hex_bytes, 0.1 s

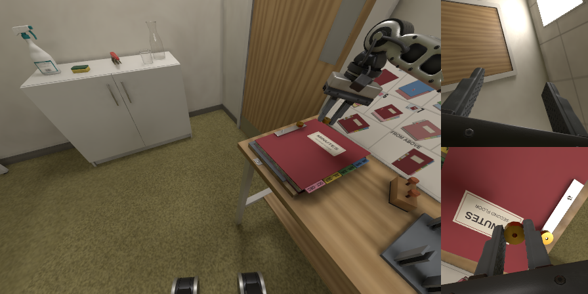R 327 276 399, -14 99 -1, -92 -13 38, 22. L -401 23 208, 39 -62 68, -21 -78 -59, 70. Base. Camera 412, 0 71 71, 100 0 0

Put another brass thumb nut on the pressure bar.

79C92883B8577FC646FFF8008008008008008005C2800800800
